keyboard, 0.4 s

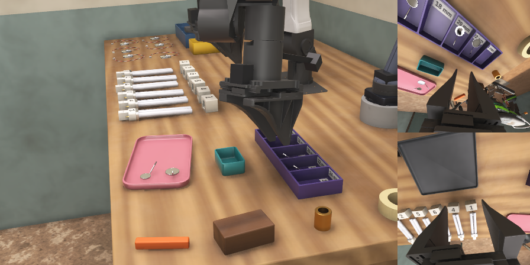R 64 251 998, 3 100 0, 25 0 -97, 75. L 111 294 643, -8 97 -22, 57 -13 -81, 28. Camera 368, -2 40 92, 100 5 0

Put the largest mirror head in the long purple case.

L> a94 r6 w2 i3 q33 j4
